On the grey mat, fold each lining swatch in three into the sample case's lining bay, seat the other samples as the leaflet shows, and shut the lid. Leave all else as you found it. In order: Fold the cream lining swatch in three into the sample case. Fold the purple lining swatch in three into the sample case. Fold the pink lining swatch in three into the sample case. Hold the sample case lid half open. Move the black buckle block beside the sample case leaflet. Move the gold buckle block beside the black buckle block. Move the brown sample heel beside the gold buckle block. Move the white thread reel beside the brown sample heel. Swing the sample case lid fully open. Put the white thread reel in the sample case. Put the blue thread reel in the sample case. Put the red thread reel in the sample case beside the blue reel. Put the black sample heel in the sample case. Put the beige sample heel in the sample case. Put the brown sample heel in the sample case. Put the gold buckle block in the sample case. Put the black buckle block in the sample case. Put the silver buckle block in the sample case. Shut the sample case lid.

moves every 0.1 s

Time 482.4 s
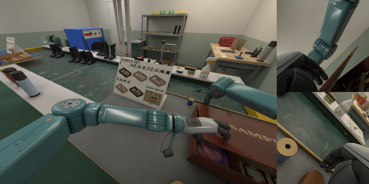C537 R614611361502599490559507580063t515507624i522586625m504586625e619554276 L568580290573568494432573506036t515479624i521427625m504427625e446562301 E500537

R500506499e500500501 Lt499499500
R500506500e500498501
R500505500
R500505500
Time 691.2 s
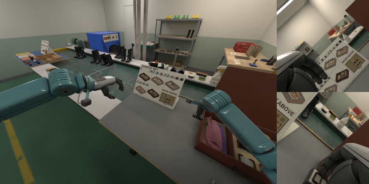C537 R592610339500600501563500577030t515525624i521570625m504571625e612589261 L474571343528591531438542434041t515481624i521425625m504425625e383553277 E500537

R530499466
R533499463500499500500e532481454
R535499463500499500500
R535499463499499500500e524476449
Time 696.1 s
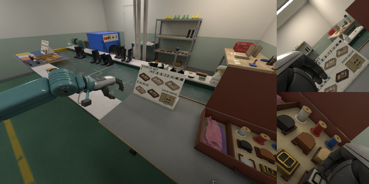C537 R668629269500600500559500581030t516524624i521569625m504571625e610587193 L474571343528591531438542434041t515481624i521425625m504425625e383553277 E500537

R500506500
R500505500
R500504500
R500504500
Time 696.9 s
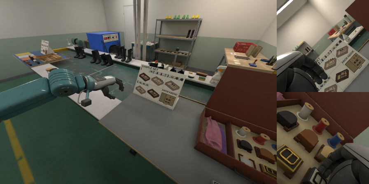C537 R668632269500600500559500581030t516524624i521569625m505570625e609589193 L474571344528591531438542434041t515481624i521425625m504425625e383553277 E500537

R500506500
R500500500
hold
hold
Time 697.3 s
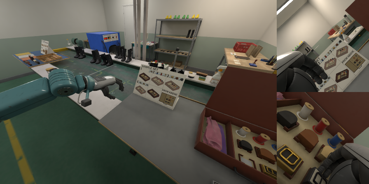C537 R667632269500600500559500581030t516524624i521569625m505570624e609589193 L474571343528591531438542434041t515481624i521425625m504425625e383553277 E500537

hold
hold
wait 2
R501500499
hold
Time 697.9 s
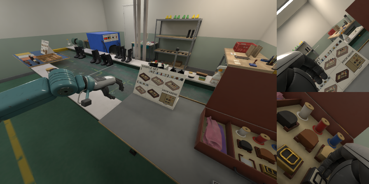C537 R668632269500600500559500581030t516524624i521569625m505570624e609589193 L474571343528591531438542434041t515481624i521425625m504425625e383553277 E500537

R502500499
hold
R501500499
hold
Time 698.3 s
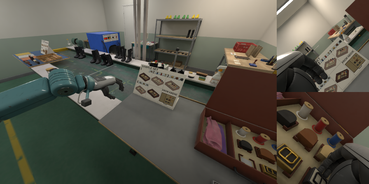C537 R668632268500600500559500581030t516524624i521569625m505570624e609588193 L474571343528591531438542434041t515481624i521425625m504425625e383553277 E500537

R500501500
hold
R499502501
hold
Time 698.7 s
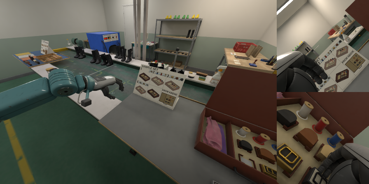C537 R668633268500600500559500581030t516524624i521569625m505570624e609589193 L474571343528591531438542434041t515481624i521425625m504425625e383553277 E500537

R499502501
R499502500
R499502500i500491498m499498500
hold
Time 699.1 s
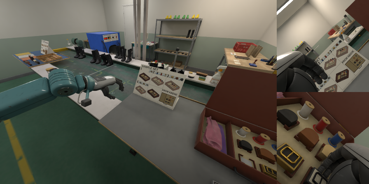C537 R668633269500600500559500581030t516524624i521569625m504570624e609589193 L474571343528591531438542434041t515481624i521425625m504425625e383553277 E500537

hold
hold
hold
hold
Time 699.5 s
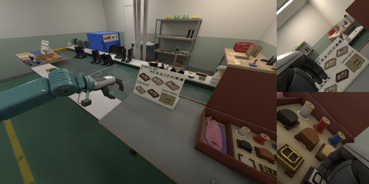C537 R668633269500600500559500581030t516525624i522569625m504571625e609589193 L474571343528591531438542434041t515481624i521425625m504425625e383553277 E500537

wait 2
Rt501513497i499491498
Rt500506499i500496499m500499500
Rt500499500i500501500m500501500
Rt500499500
Rt500498500i500502500m500502500
hold
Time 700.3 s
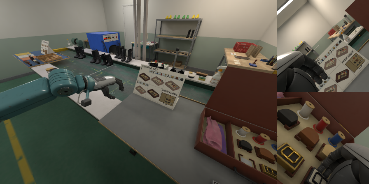C537 R668633269500600500559500581034t515522624i521571625m504572625e609589193 L474571343528591531438542434041t515481624i521425625m504425625e383553277 E500537

hold
Rt500498500i500502500m500504501
Rm500505501
hold
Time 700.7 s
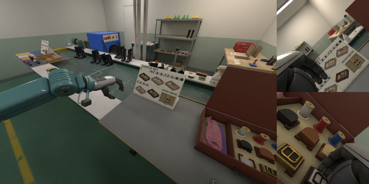C537 R668634269500600500559500581039t515521624i521573625m504575625e609589193 L474571343528591531438542434041t515481624i521425625m504425625e383553277 E500537

Rt500498500m500501500
R500497501i500501500m500499500
R500493501
R501488501
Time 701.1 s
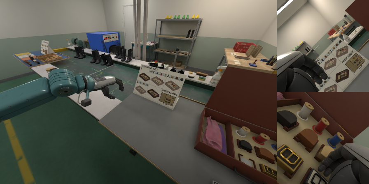C537 R668632269500600500559500581041t515519624i522574625m504575625e609589193 L474571343528591531438542434041t515481624i521425625m504425625e383553277 E500537

R501484501
R501479501
R501475502
R501481502
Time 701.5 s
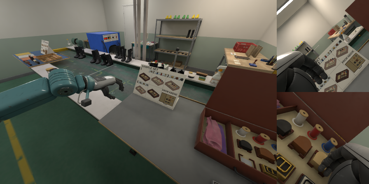C537 R668622270500600500559500581041t515519624i522574625m504575625e611586193 L474571343528591531438542434041t515481624i521425625m504425625e383553277 E500537

hold
hold
hold
R500499500 L500499500
R500495500e499497500 L500495500e501500500
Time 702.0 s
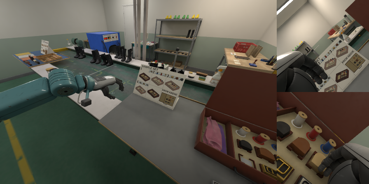C537 R668621269500600500559500581041t515519624i522574625m504575625e612585193 L474571344528591531438542434041t515481624i521425625m504425625e383553277 E500537

R500489500e499493501 L500488500e503498499
R500483499501500500500e499487501 L500482499e504493498
R500478499e500483501 L500478499e504488498
R500473500e501481502 L500473500e504485499
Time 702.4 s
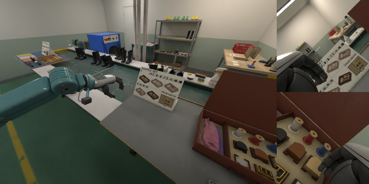C537 R668621271500600501559499581041t515519624i522574625m504575625e612588195 L474570345528591531438542434041t515481624i521425625m504425625e385558279 E500537

R500474501e502481502 L500474501e504484499
R500478501e501481501 L500478500e503484499
R500480500e501482501 L500480500e503485498
R500481499e500482501 L500481500e503485498
